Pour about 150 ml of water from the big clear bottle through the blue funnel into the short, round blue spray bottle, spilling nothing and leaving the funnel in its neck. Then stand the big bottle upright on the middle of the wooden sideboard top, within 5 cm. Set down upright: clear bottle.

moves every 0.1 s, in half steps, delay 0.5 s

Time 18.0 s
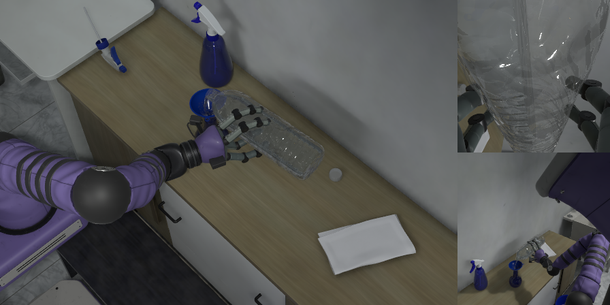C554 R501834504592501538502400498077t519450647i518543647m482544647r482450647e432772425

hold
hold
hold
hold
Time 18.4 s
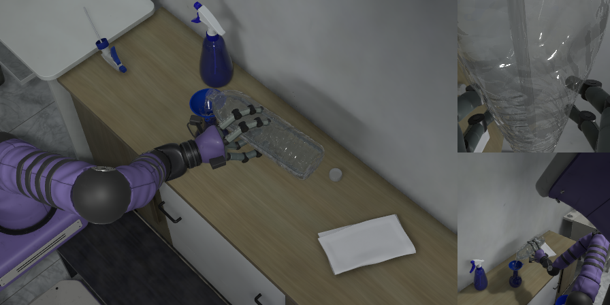C554 R501834504592501538502400498077t519450647i518543647m482544647r482450647e432772425

hold
hold
hold
hold
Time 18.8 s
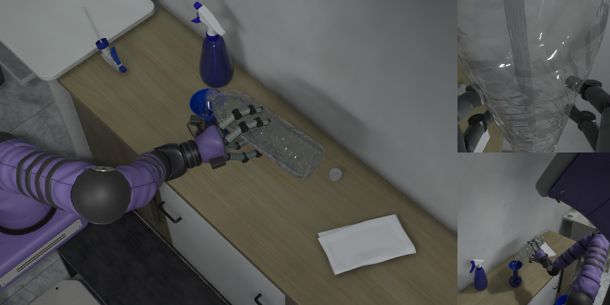C554 R501834504592501538502400498077t519450647i518543647m482544647r482450647e432772425

hold
hold
hold
hold
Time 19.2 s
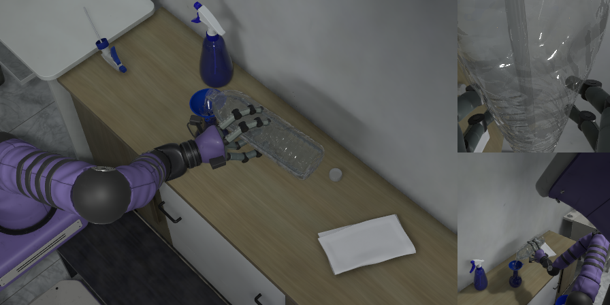C554 R501834504592501538502400498077t519450647i518543647m482544647r482450647e432772425

hold
hold
hold
hold
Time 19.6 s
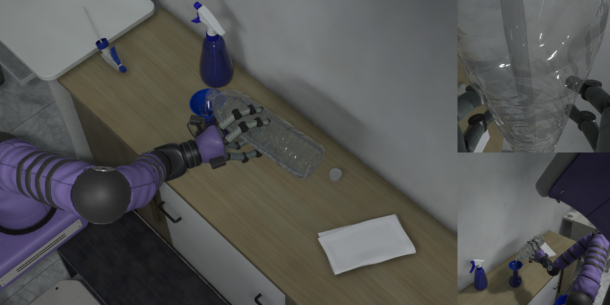C554 R501834504592501538502400498077t519450647i518543647m482544647r482450647e432772425

hold
hold
hold
hold
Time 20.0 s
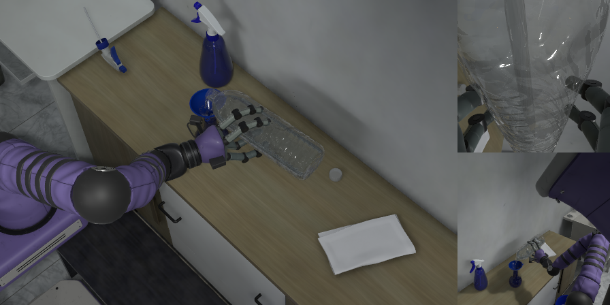C554 R501834504592501538502400498077t519450647i518543647m482544647r482450647e432772425

hold
hold
hold
hold
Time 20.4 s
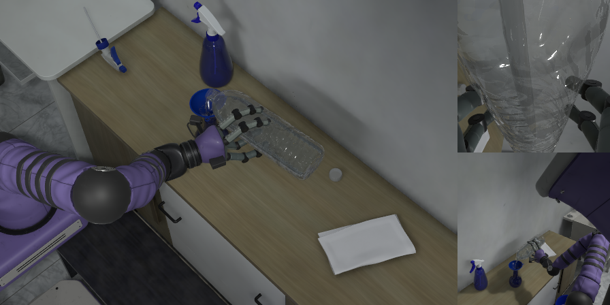C554 R501834504592501538502400498077t519450647i518543647m482544647r482450647e432772425

R500494500
R500494500498500498500
hold
R498494498
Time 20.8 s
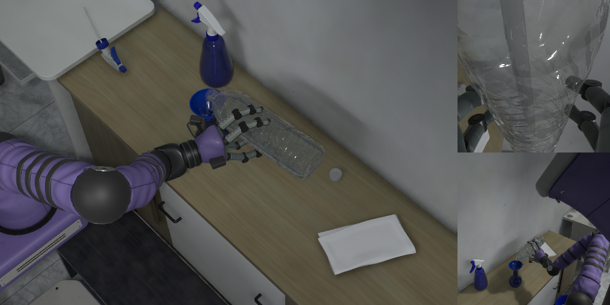C554 R501834504592501538502400498077t519450647i518543647m482544647r482450647e432772425

R498494498499500496500
hold
hold
hold
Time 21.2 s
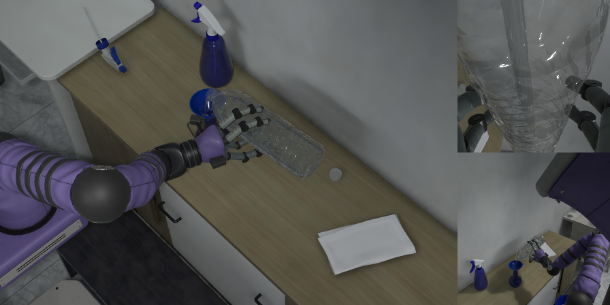C554 R501834504592501538502400499077t519450647i518543647m482544647r482450647e432772425

hold
hold
hold
hold
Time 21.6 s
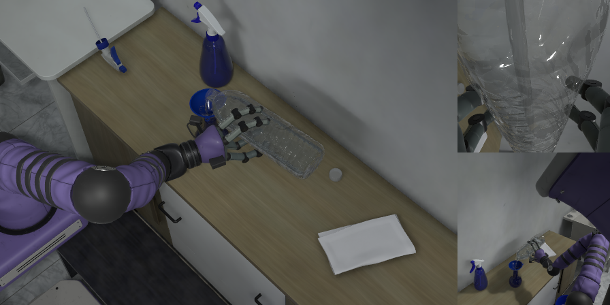C554 R501834503592500538501400499077t519450647i518543647m482544647r482450647e432772425

hold
hold
hold
hold
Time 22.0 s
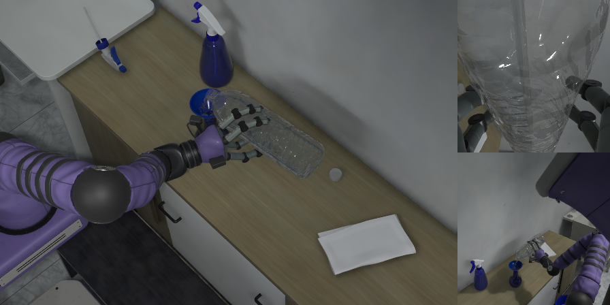C554 R501834504592500538501400499077t519450647i518544647m482544647r482450647e432772425

hold
hold
hold
hold
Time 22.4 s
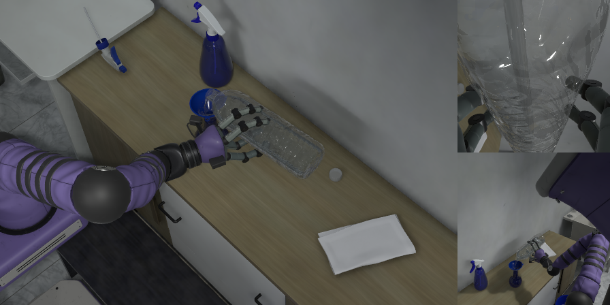C554 R501834504592500538501400499077t519450647i518543647m482544647r482450647e432772425

hold
hold
hold
hold
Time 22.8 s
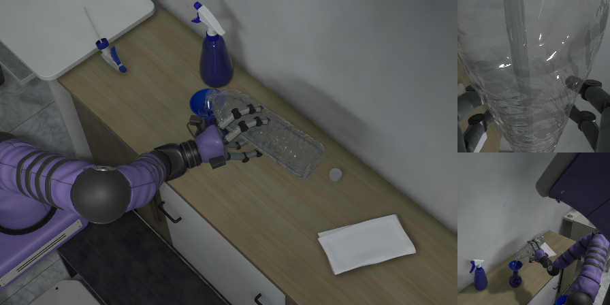C554 R501834504592500538501400499077t519450647i518543647m482544647r482450647e432772425

hold
hold
hold
hold
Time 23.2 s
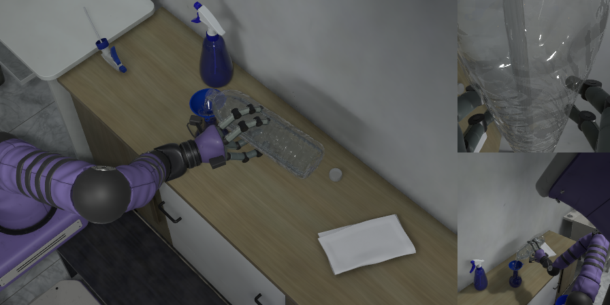C554 R501834504592500538501400499077t519450647i518544647m482544647r482450647e432772425

hold
hold
hold
hold
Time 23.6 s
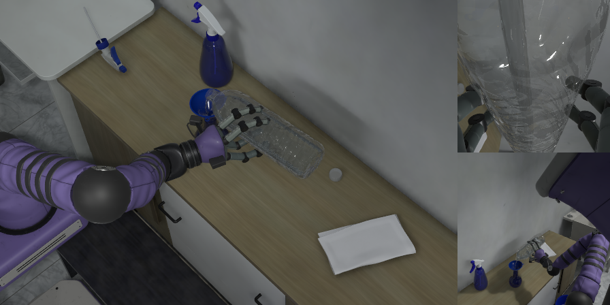C554 R501834504592500538501400499077t519450647i518544647m482544647r482450647e432772425

hold
hold
hold
hold
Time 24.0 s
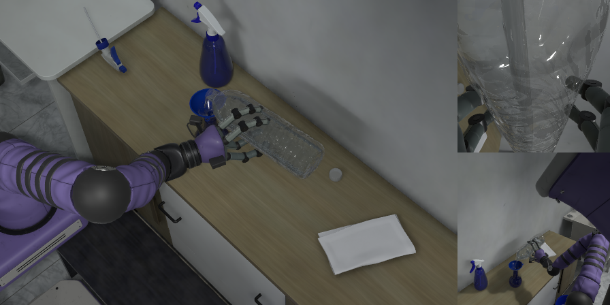C554 R501834504592500538501400499077t519450647i518544647m482544647r482450647e432772425

hold
hold
hold
hold
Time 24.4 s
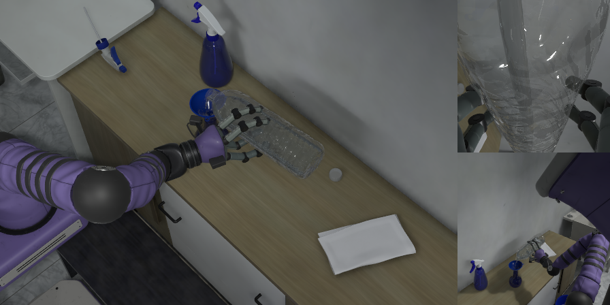C554 R501834504592500538501400499077t519450647i518544647m482544647r482450647e432772425

hold
hold
hold
hold
